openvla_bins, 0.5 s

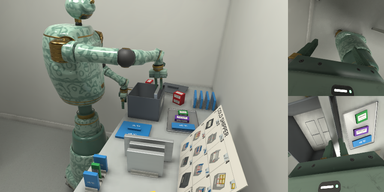R 98 -58 1143, 7 91 42, 97 4 -26, 20. L -174 72 1531, -3 90 44, -8 43 -90, 110. Base. Camera 1498, 2 -90 -44

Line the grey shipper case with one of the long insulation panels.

127 160 144 127 130 123 39 128 128 128 128 128 128 255 128 128 128
